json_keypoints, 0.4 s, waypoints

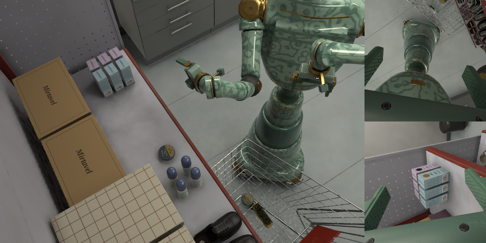R 333 -453 1449, -58 -67 -46, 20 43 -88, 104. L 362 23 1487, 0 0 -100, 0 -100 0, 110. Camera 1187 -157 2608, -47 -19 -86, -24 97 -8
{"right": {"points": [403.0, -372.3, 1503.9, 320.4, -479.2, 1503.6, 345.3, -426.2, 1394.3]}, "left": {"points": [361.9, 23.4, 1607.2, 362.1, -41.8, 1487.3, 361.6, 88.2, 1487.0]}}

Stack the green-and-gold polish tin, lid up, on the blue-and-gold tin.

{"right": {"points": [414.1, -331.1, 1448.7, 330.3, -413.3, 1515.5, 335.8, -425.5, 1392.2]}, "left": {"points": [361.4, 23.2, 1607.2, 361.6, -42.0, 1487.2, 361.1, 88.0, 1487.1]}}
